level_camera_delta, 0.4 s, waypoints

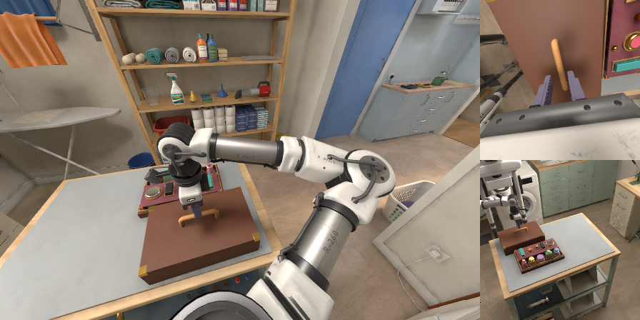R -125 399 278, 0 100 0, -28 0 96, 30. Base. Camera 569, 0 62 78, 100 0 0

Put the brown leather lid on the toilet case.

R498547501500500500500 B500500500
